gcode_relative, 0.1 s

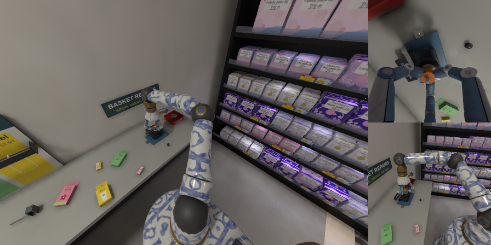R 551 -191 82, 1 -1 -100, -64 77 -1, 21, tips 0 -21 132, 15 8 132, -14 10 133. Base. Camera -1 91 651, 53 -53 -66, -71 -71 0

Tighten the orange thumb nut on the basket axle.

G91 G1 X0.6 Y0.2 Z0.6 A0.1 B-0.2 C-12.4 S5.4
